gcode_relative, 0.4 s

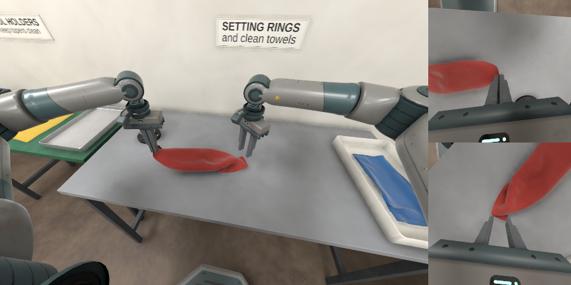R 583 -29 903, 0 0 -100, 72 69 0, 36. L 516 337 912, 0 0 -100, -21 98 0, 3. Base. Camera 137 17 1350, 72 13 -68, 18 -98 0

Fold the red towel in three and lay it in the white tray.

T1 G91 G1 X-12.9 Y-0.1 Z-6.7 A0.0 B-0.1 C27.4 S35.7
T2 G91 G1 X0.0 Y0.0 Z0.0 A0.0 B0.0 C0.0 S4.4
